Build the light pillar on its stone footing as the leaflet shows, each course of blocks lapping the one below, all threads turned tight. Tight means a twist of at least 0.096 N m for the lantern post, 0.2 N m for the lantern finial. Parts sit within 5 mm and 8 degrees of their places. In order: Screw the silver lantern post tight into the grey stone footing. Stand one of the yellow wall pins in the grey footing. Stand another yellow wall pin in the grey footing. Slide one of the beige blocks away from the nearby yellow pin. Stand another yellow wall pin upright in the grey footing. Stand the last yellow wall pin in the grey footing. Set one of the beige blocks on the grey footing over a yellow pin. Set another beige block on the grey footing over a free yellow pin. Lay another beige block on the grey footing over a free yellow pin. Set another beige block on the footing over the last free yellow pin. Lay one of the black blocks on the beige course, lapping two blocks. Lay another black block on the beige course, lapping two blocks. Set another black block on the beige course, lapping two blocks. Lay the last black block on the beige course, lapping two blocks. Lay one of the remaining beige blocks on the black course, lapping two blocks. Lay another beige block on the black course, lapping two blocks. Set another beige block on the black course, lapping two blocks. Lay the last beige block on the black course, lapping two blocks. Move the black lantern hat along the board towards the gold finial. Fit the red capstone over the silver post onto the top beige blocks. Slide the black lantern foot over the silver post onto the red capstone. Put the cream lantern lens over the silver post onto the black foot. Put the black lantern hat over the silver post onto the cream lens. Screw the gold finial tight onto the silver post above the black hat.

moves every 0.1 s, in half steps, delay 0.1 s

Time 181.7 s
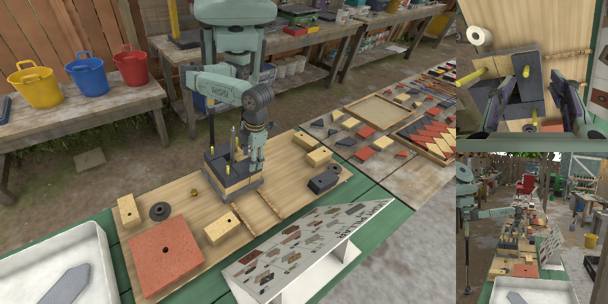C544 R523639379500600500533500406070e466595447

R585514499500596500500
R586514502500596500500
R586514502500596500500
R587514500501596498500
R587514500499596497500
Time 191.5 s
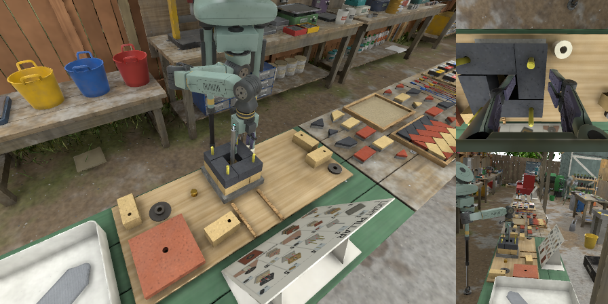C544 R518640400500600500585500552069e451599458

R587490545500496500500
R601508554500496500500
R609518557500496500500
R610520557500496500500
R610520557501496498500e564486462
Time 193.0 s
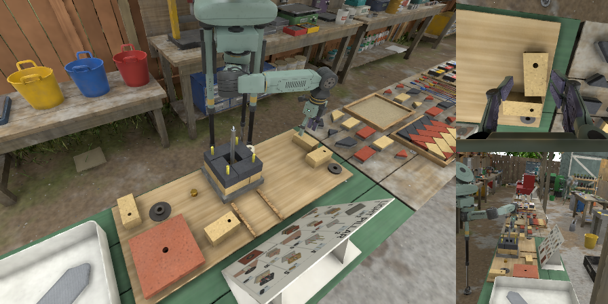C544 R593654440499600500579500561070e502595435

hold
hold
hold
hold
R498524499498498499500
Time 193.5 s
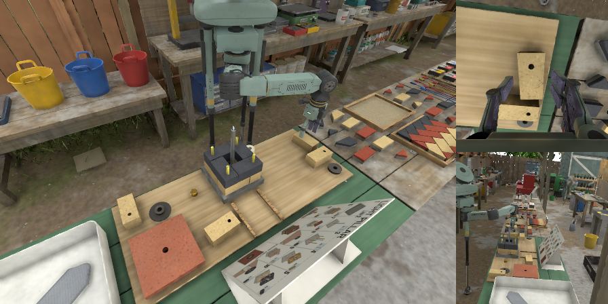C544 R594656440500600500579500561070e504597434

R496548498
R498552499
R500538500500500500460
R500520500500500500460
R500508500500500500460
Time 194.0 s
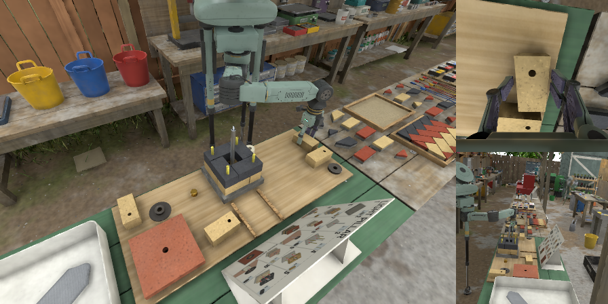C544 R594666440500600500579500562064e504601433

R500502500500500500460
R500500500500500500460
R500500500500500500490
R500500500500500500490
R500500500500500500490
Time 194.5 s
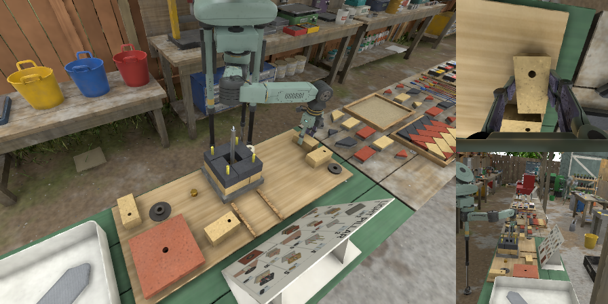C544 R594667440500600500579500562054e504602433

R500494500
R500472500
R498444499500502500500
R487422495498508499500
R471412488498516499500
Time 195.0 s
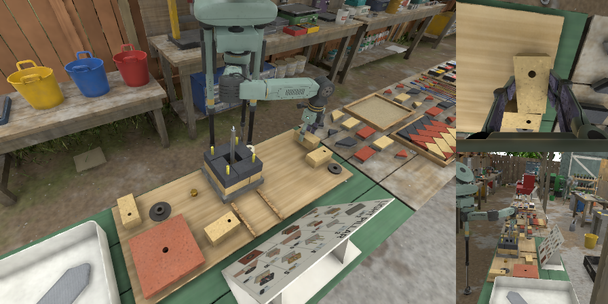C544 R593660440500600500579500561054e504599433

R440422477500534500500
R413434465500548500500
R393442459500558500500
R390444458500560500500e400464547
R393448459500560500500e411466551
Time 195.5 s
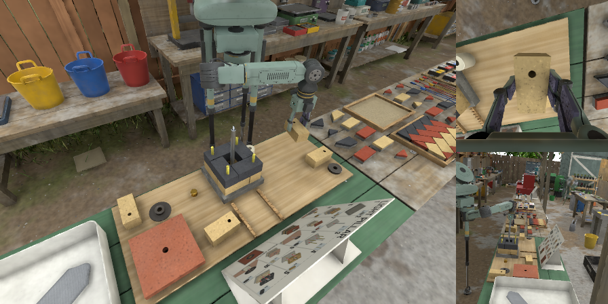C544 R570640431501600500598499521054e481588443

R392448459499560502500e417472554
R388448457499562502500e421474558
R390450458500560500500e429476559
R391452456500560500500e436488553
R389454455500560500500e443508543
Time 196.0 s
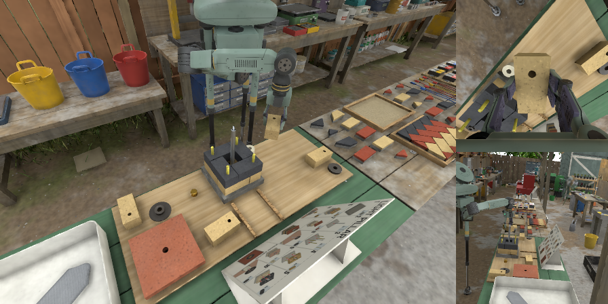C544 R542628420501600499594499466054e460582457

R386462456500560500500e448510541
R384470455499562502500e454498548
R391484456499558502500e461492546
R397500456499554502500e468496541
R421512460500544500500
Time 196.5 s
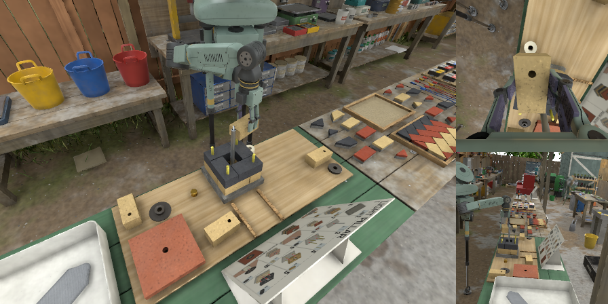C544 R515622409500600500567500426054e450583467

R453516467500528500500
R480510481499514502500
hold
hold
hold
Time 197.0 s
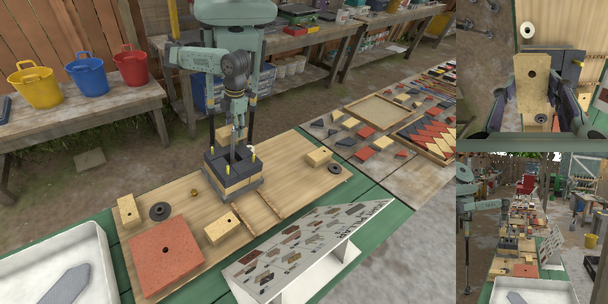C544 R506625404500600500552500415054e447584470

hold
R500498504500498500500
R501498507
hold
R502498501
R500508500
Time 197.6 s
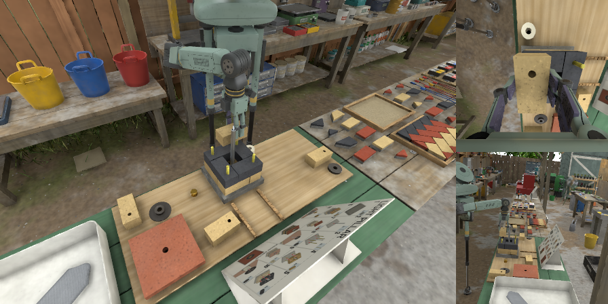C544 R506625405500600500553500415054e447584470

R500522500
R500536500
R498542499
R498538499
R498526499
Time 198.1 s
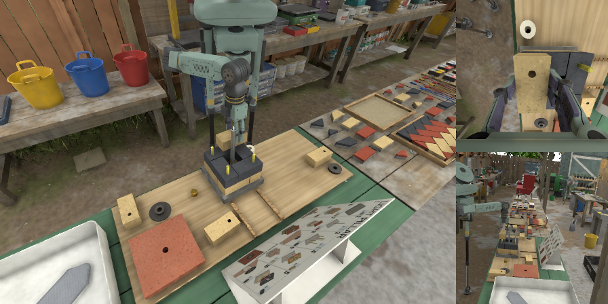C544 R506634404500600500553500415054e445589470

R500510500
hold
hold
R499500502500500500510
R499500502500500500507
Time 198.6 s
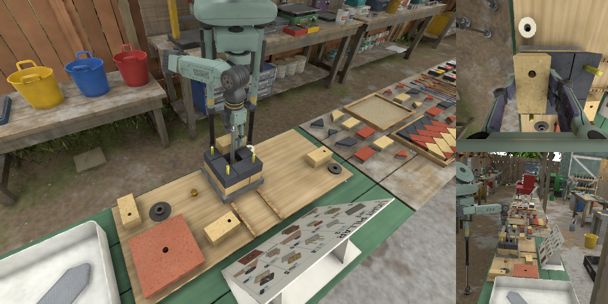C544 R506637404500600500553500415054e445590469

hold
hold
R500486500
R500460500
R521446502500500500509
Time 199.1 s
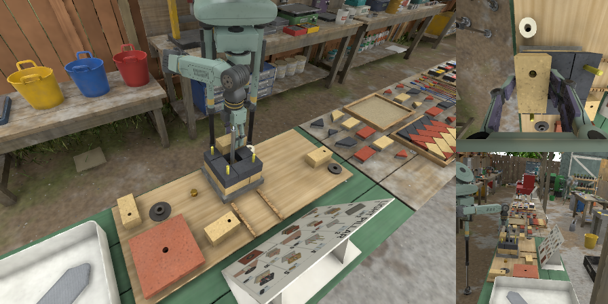C544 R506636404500600500553500415061e445589470

R554454505
R588470507
R611492510
R623504513
R625510512e569510434
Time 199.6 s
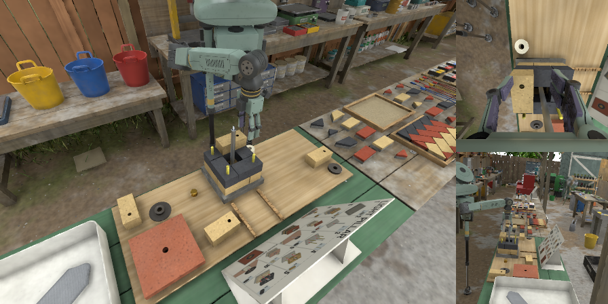C544 R526627406500600500553500415070e458582460

R627514512e574516433
R627520512
R623524513
R625530514
R619538511
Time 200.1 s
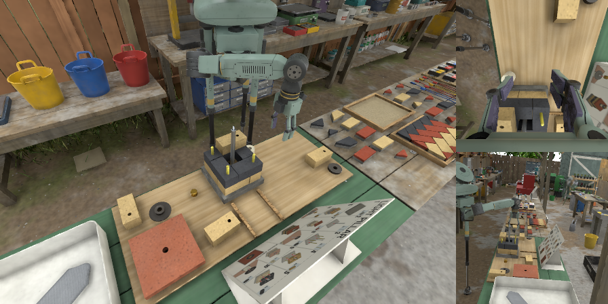C544 R559631410499600500553500415070e480584445

R620544509
R615546510
R615548511
R613554511
R605558509
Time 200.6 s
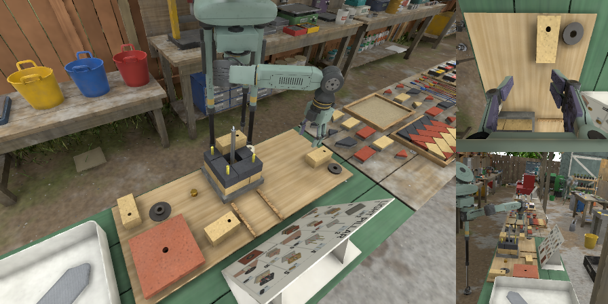C544 R587642413499600500553501415070e501588437

R584558507
R552558505
R524542499
R507522499
hold
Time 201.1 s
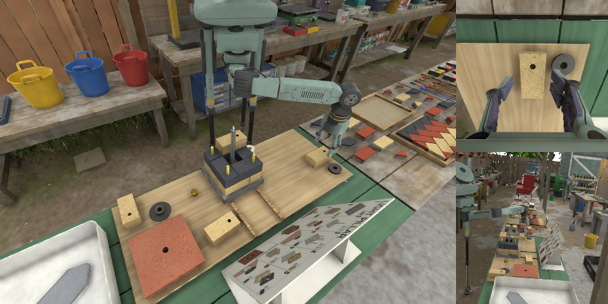C544 R605656414499600500553501415070e518595434

hold
hold
hold
R498524499500502500500
R497546497
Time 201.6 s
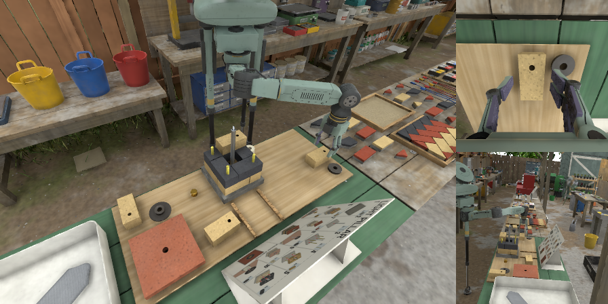C544 R606657414500600500553500415070e517595434

R497552497
R498540499500500500460
R499522502500500500460
R500506500500500500460
R500500500500500500460
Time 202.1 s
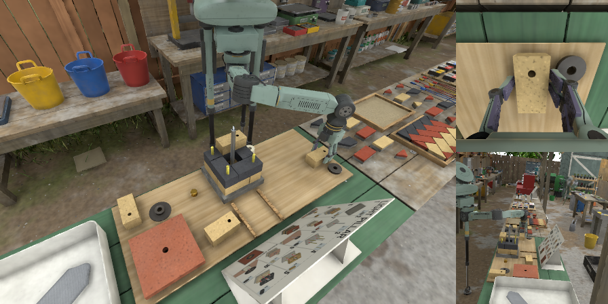C544 R605667414500600500552500415057e517600433

R500500500500500500460
R500500500500500500490
R500500500500500500490
R500500500500500500490
R500494500
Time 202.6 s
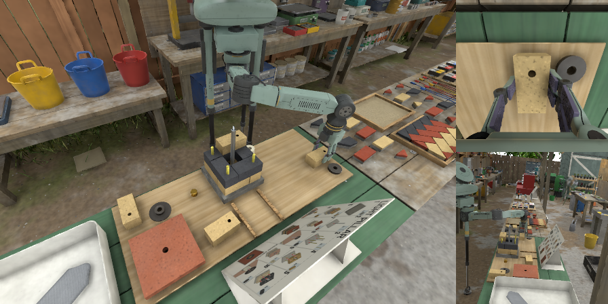C544 R605667414500600500552500415054e517600433

R500472500
R498442499498502499500
R484420496498510499500
R463414489500520500500
R429424477500538500500
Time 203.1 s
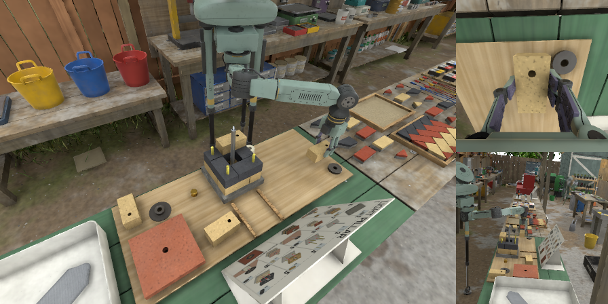C544 R603655413500600500548500412054e516595434

R400444469500554500500
R383454464500564500500e403490513
R380456465502566501500
R385458464502564501500
R385456464500564500500
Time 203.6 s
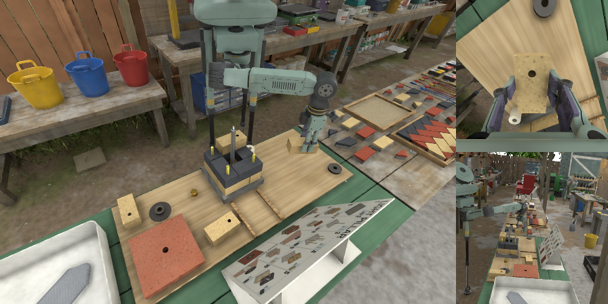C544 R576642405501600500498500400054e494589438

R380454465500566500500e420494529
R381456463501566503500e430504527
R379458462501566503500
R387458465500562500500
R388458466500562500500
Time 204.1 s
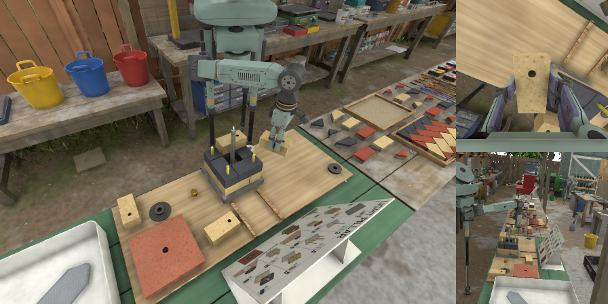C544 R544631395500600500442500419054e474586447

R397464467500556500500
R418480472501542503500
R439492479501528503500
R470498489499512502500
R491498496
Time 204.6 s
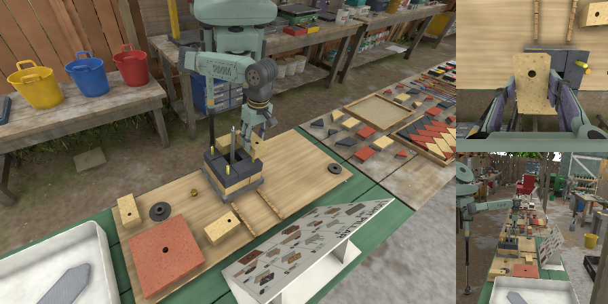C544 R522626388500600500414500448054e464582455

hold
R502496501
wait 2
R502496501
R503498499
R503498499502500501500
